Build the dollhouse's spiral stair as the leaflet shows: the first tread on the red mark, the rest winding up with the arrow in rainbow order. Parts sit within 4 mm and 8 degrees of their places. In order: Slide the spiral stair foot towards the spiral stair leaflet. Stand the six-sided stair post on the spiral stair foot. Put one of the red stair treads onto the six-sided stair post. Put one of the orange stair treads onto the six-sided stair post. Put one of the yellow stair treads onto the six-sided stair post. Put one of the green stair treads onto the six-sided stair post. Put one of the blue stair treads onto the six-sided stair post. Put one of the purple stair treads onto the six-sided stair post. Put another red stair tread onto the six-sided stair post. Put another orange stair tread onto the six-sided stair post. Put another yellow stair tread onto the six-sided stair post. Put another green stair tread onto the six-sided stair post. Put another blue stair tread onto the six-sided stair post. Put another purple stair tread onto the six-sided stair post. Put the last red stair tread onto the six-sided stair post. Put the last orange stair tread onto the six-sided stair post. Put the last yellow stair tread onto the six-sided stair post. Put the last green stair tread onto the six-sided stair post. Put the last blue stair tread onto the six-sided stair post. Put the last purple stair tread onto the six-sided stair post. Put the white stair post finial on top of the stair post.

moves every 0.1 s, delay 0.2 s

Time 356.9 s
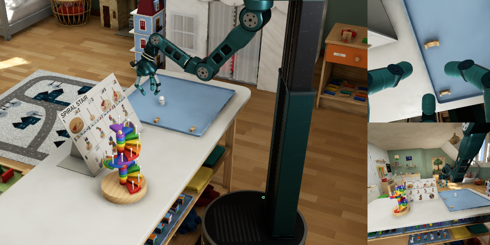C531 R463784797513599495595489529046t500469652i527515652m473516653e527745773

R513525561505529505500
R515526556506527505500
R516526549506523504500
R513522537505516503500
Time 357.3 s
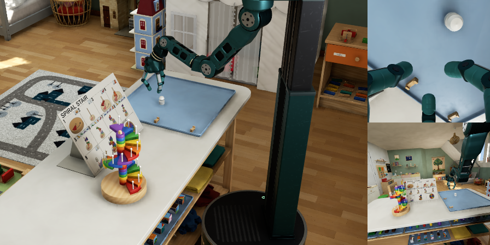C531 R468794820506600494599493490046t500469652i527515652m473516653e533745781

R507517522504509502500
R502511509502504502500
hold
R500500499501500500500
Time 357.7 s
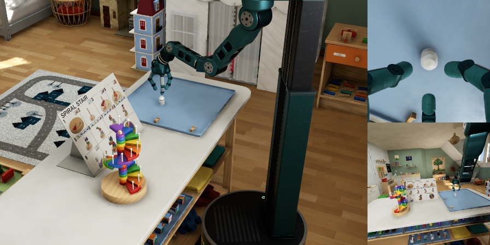C531 R473804837501600499593499464046t500469652i527515652m473516653e536745785

hold
R500500500
R500503500
R500508500
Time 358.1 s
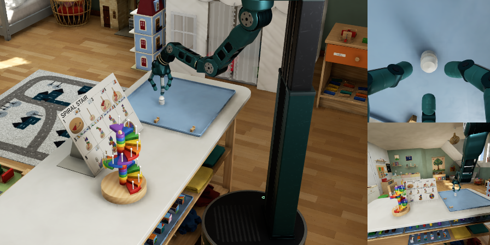C531 R473805838500600500593500463046t500469652i527515652m473516653e537745785

R500513499
R501518499
R501520500
R500520500
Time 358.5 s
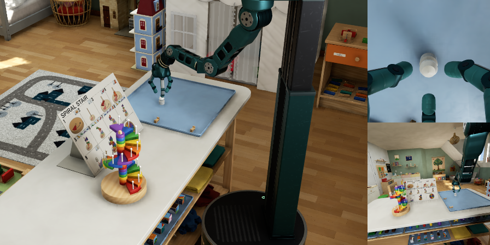C531 R474809838500600500593500463046t500469652i527515652m473516653e537745785

R500517500
R500512500
R500507500
R500503500
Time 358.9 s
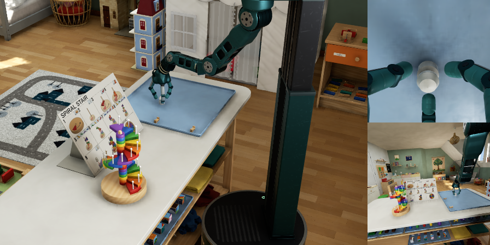C531 R474817838500600500593500463046t500469652i527515652m473516653e536745786

hold
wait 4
R500501499
hold
hold
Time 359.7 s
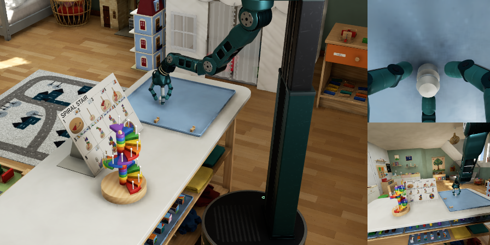C531 R474818838500600500593500463046t500469652i527515652m473516653e536744786

hold
Rt500504500i496498500m504497500
hold
Rt500504500i496498500m504497500
Rt500504500i496498500m505497500
Rt500504500i496498500
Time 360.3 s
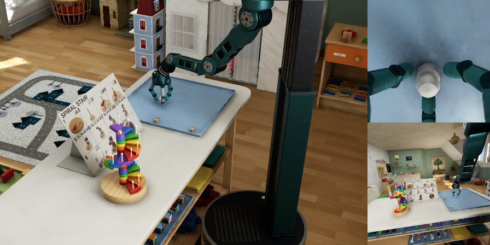C531 R474819837500600500593500463040t500472652i524514652m475514653e536744786

Rt500504500i496498500m505497500
Rt500504500i496498500m505497500
Rt500504500i496498500m505497500
Rt500499500i496497500m501500500
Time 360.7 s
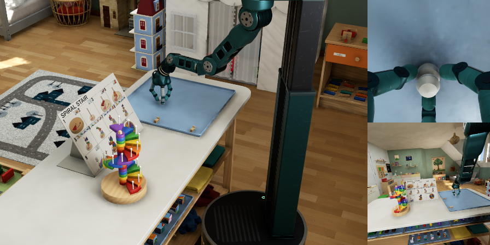C531 R474819837500600500593500463030t500476652i520512652m480511653e536744786

Rt500503499i495497498m505497497
Rt500507497i490494495m511494494
Rt500508497i491495495
hold
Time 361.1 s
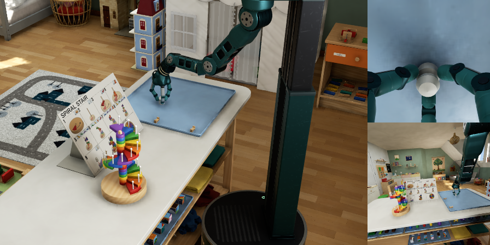C531 R474818837500600500593500463026t500477652i518510653m482510653e536744786

Rm509494496
hold
Rm509494496
R499497500
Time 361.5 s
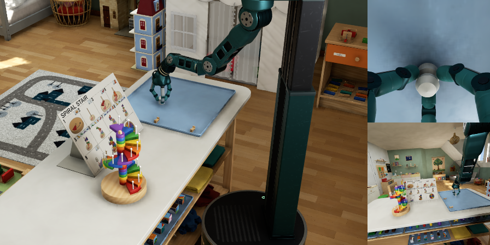C531 R474819837500600500593500463024t500478652i517510652m483510652e536744786

R500493500
R500485500
R500475500
R500466500
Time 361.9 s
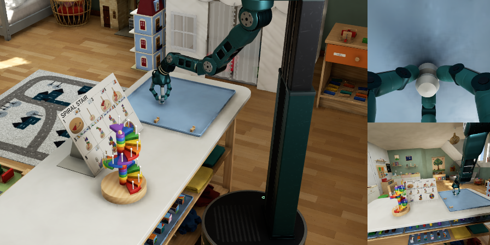C531 R474817837500600500593500463024t500478652i517510652m483510652e536745786

R500461500t500508497i492494496m509493496
R500465500t500509496i491494495m510492495
R500474500t500510496i489493494m512492494
R500485500t500511495i488492493m512491493
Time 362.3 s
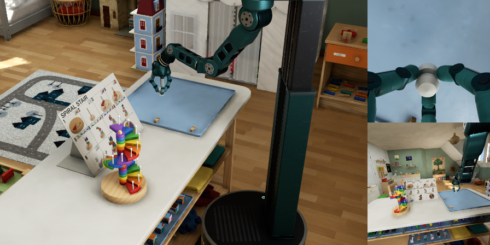C531 R474803837500600500593501463024t500478652i517510652m483510652e537746784

R500494500t500507497i493495496m508493495
Ri493495496m508493495
Ri493495496m508493496
Ri493494496m508493496
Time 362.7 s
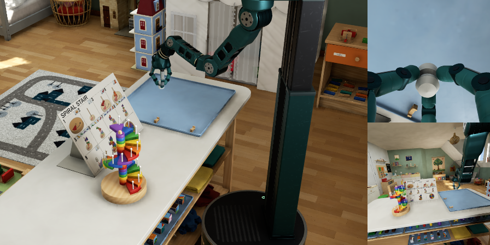C531 R474796837500600500593500463024t500478652i517510652m483510652e537746785

R497497496500498500500i493494496m508493496
R492492490501496501500i493494497m508493496
R486485478502491501500i493494497m508493496
R480478464503486502500i493494497m508493496
